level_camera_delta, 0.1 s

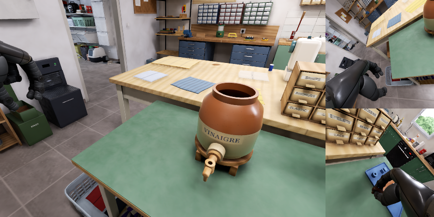R 547 326 302, 1 100 0, 100 -1 -1, 7, tips 15 34 124, 24 55 126, 7 57 125, -10 42 56, -22 42 51. L -291 147 299, -8 100 1, -13 0 -99, 34, tips 15 -22 124, 24 -71 125, 6 -71 125, -10 -40 66, -21 -39 59. Base. Camera 467, -1 50 86, 100 1 0

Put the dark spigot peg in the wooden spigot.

R437492501500483501493t502519493i498489496m499491496r500499500l500500500 L500500500500500500501t500500500i500500500m500500500r500500499l500500500 B500500500
